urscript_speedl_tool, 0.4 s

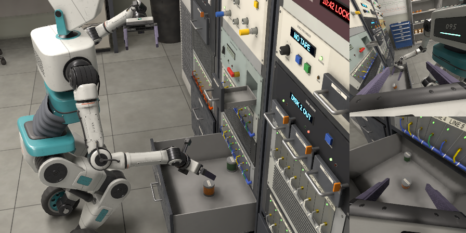R 67 1297 1603, 44 74 51, 76 0 -65, 128. L -184 822 1948, 9 38 -92, -100 2 -8, 128. Camera 1471, -2 53 85, 100 4 0

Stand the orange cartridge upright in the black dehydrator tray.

speedl(in_tool([-0.025, -0.001, 0.029, 0.00, 0.00, 0.00]), a=5) # right
rq_move(0) # right
speedl(in_tool([-0.034, 0.000, 0.013, 0.00, 0.00, 0.00]), a=5) # left
rq_move(0) # left
